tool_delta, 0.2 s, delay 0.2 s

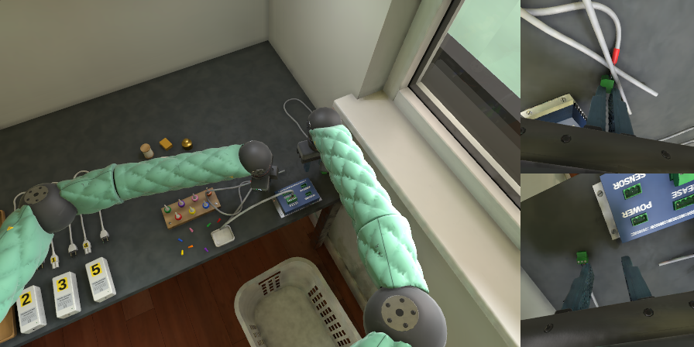R 151 905 521, 0 100 -1, -96 -1 -29, 38. L 6 936 484, 16 97 18, 13 -20 97, 6. Camera 1722, -2 88 48, 100 2 0

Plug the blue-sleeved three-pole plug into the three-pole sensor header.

R500500500500500500500 L500500500500500500494
